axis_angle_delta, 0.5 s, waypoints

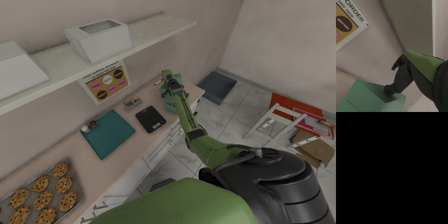R 752 -237 266, 70 -20 -69, 72 13 69, 35, tips 15 12 124, 15 81 125, 6 43 74, -10 40 66. Base. Camera 120 -25 765, 56 -20 -80, -34 -94 0

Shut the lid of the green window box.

position: -6.3 -5.7 -2.1; rotation: -0.15 0.77 -0.63 5.5; gripper: 3.5; thumb: 0.0 0.0 0.0; index: 0.0 -0.1 0.0; middle: 0.0 0.0 -0.1; ring: 0.0 0.0 0.0
base: 0.0 0.0 0.0
